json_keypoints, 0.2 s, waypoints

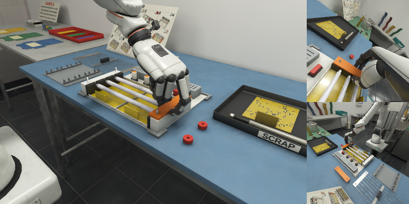R 510 -164 61, 1 -4 -100, 0 -100 4, 31, tips 22 41 176, 34 93 178, 9 93 177, -14 61 80, -31 60 72. Base. Camera 77 -471 380, 66 55 -50, 65 -76 1
{"arm": {"points": [508.9, -159.8, 180.9, 510.3, -138.9, 60.0, 510.2, -189.6, 61.9], "thumb": [21.5, 41.2, 176.2], "index": [33.6, 93.0, 178.0], "middle": [8.7, 93.4, 177.2], "ring": [-14.1, 61.2, 79.5], "little": [-31.4, 59.7, 72.3]}, "base": [0.0, 0.0, 0.000]}

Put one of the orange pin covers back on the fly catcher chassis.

{"arm": {"points": [508.7, -159.9, 181.7, 509.6, -146.0, 61.1, 509.5, -182.1, 62.4], "thumb": [24.4, 57.2, 172.2], "index": [32.5, 84.0, 175.9], "middle": [8.8, 86.0, 174.6], "ring": [-14.3, 61.5, 79.2], "little": [-30.9, 59.7, 72.4]}, "base": [0.0, -0.1, 0.000]}
